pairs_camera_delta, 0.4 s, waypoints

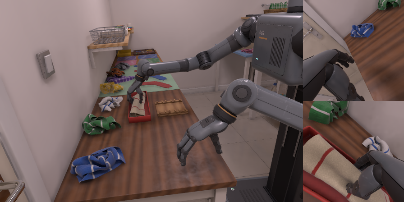R -83 7 1193, 29 87 41, -96 29 5, 22, tips 18 30 123, 26 69 125, 6 69 124, -14 64 121. L 150 159 607, 9 91 41, 99 -11 3, 96, tips 17 13 122, 29 -106 123, 6 -107 125, -18 -107 121. Base. Camera 1325, -8 -91 -41

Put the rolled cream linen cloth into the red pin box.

R: position x=-1 y=+0 z=+0 grip=+26 thumb thumb_x=+0 thumb_y=-17 thumb_z=+0 index index_x=+1 index_y=+11 index_z=+0 middle middle_x=+0 middle_y=+10 middle_z=+0 ring ring_x=-1 ring_y=+12 ring_z=+0 | L: position x=+0 y=+0 z=+0 thumb thumb_x=+0 thumb_y=+0 thumb_z=+0 index index_x=+0 index_y=+0 index_z=+0 middle middle_x=+0 middle_y=+0 middle_z=+0 ring ring_x=+0 ring_y=+0 ring_z=+0 | base forward=+0 left=+0 turn_left=+0.0
